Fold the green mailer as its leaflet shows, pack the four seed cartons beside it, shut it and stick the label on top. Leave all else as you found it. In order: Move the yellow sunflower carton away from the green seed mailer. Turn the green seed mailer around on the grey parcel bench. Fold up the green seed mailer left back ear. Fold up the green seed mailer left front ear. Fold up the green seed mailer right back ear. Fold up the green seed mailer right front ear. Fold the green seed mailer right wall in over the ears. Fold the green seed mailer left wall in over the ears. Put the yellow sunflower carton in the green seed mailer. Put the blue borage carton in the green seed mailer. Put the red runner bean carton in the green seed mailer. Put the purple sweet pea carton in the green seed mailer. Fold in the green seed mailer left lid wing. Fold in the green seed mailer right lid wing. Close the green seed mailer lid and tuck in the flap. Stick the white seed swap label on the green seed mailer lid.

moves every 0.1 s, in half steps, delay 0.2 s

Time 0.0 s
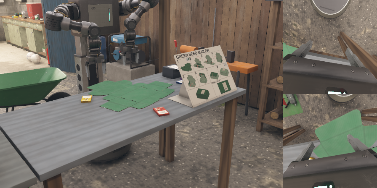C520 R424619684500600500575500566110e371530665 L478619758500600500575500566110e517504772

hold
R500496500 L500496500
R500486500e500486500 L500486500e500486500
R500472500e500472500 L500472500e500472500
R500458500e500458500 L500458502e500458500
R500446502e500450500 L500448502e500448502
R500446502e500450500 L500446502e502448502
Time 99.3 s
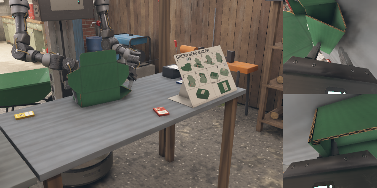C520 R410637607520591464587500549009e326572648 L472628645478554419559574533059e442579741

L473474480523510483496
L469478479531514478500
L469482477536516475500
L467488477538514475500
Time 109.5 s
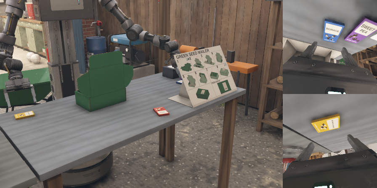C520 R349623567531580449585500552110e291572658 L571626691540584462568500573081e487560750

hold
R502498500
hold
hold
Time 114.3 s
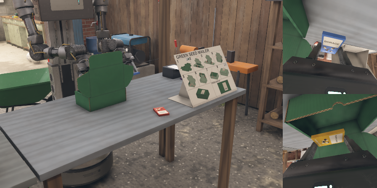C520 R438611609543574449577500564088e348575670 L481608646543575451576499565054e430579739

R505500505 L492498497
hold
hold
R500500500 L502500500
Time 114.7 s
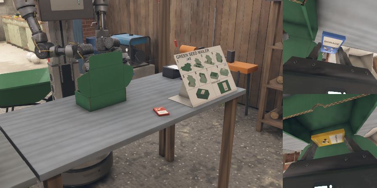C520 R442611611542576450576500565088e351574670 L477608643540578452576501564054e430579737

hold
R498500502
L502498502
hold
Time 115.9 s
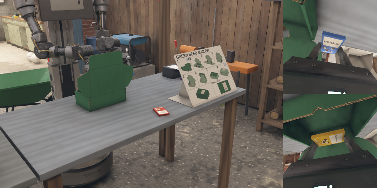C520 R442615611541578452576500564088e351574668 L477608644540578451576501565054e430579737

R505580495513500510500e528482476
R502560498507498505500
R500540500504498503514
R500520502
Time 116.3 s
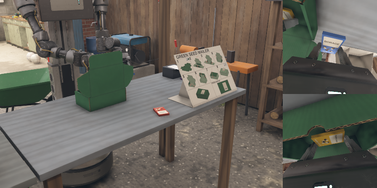C520 R444633609533585460577500564088e357570663 L477608643540578452576501565054e430579737

hold
R500500500
hold
hold
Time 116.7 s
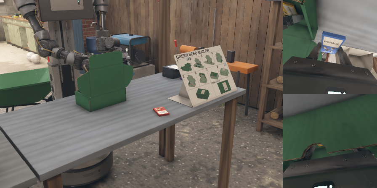C520 R444637609533586461576500565102e358569663 L477608644540578452576501565054e430579737

hold
R497474504
R495446505
R491412509
R481394507500502500478
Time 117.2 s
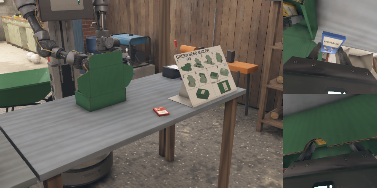C520 R444634610533586461576500565102e357570663 L477608643540578452576501565054e430579737

R457392502498502500500
R438406495496502499500 Le512500502
R451442493 Le545500513
R478478497 L498498498e577498523
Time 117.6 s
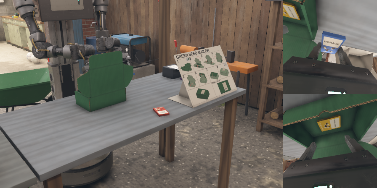C520 R436612610533585460577500564081e346573660 L477608644540578452576501565054e431579737

Le595492528
R504500501500500500500 Le593488526
Le586484523
R498500500 Le578482519
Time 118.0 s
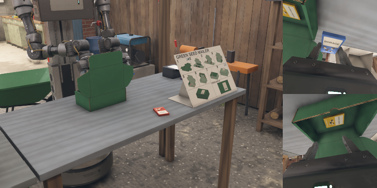C520 R433609610533585459577501564080e344573659 L477608643541577452576500565054e443579740

Le572480517
Le565478513
Le559478511
L500500500500502502500e553478508
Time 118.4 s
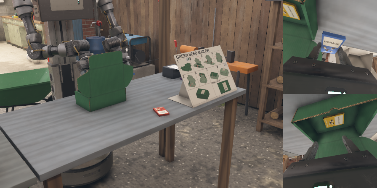C520 R433609610534585459577500564080e344573659 L477608643541577452576500565054e463574744

R469496491498502500500 L487500490e539480494
R422490479494502497500 L470502473e518484470
R383490473490502497500 L446504452
R367492472490502497500 L425506432
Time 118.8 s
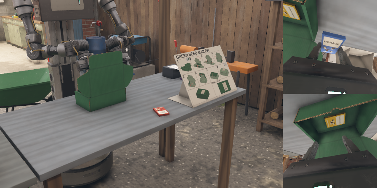C520 R430608609534584458577501564080e342574659 L477608642541578452576500565054e471570744

R366494478491502495500 L415506421
R369494485493500493500 L411508418
R376492492493498493500 L413508419
R377492496495498493500e462516636 L415508421
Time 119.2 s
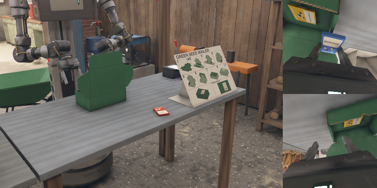C520 R402606604537580453578502563080e316579667 L460610627541578452576500565054e465567725

R382492495495498493500 L427518431504500503500
R387496496495500495500e512502599 L450544444509500507500
R395498499495500495500e472498540 L470566457512500512500
R411498499497498495500e439496499 L488584472516500514500
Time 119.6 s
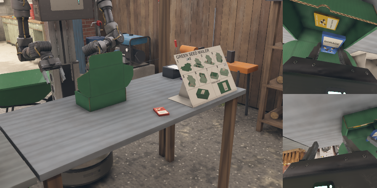C520 R381605603541577451577500564080e313581687 L446613614540579453576500565054e454565712

R427500500 L498588484516502516500
R456500500500498498500 L501578496512502512500
L502558502505502507514
L501530504502500502500
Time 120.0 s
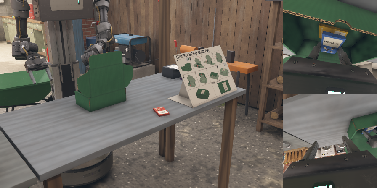C520 R364604603543575449577500564080e305580692 L444629608532587462576500565054e440564705

L504512503
L502502500
hold
hold
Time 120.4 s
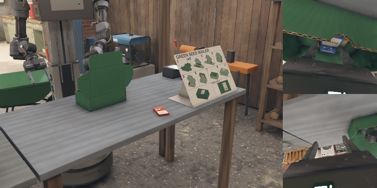C520 R364604604543575450576499565080e302580691 L444634609531588463576500565068e437562702

hold
hold
hold
L497472504
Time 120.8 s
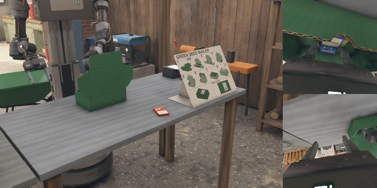C520 R364604603543575450576499565080e302580691 L444634609531588463576500564068e437563702

L495442507
L498408514
L504392525500500500512
L531398549496504497500
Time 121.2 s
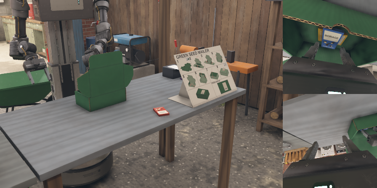C520 R364604603543575450576499565080e302580691 L444627610531588463576500564068e439564704

L560424571495508495500
L586460587493510495500
L600482591493512495500
L603498596493512495500e541532623
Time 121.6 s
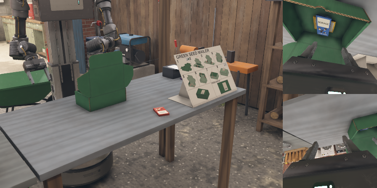C520 R364604603543575450576499565080e302580691 L453608622531586458579501561080e454569720

L602498594493512495500e517528622
L599500597493510495500e490528622
L596500601493510495500e463528612
L590504606493506495500e449524598
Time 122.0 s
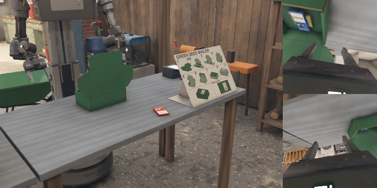C520 R364604603543575450576499565080e302580691 L471608638530583452584502555080e458574738

L585504611495504495500e442520582
L579504613495502495500e442514566
L578504616497500495500e453508556
L576506616497500495500e480500554
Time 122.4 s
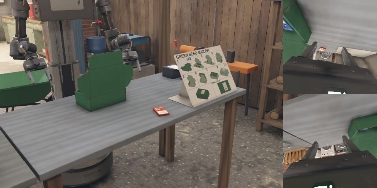C520 R364604604543575450576499565080e302580691 L488608659530580447586502551080e448579758

L571506611497500495500
L557504591
L543502567498502498500
L523502536
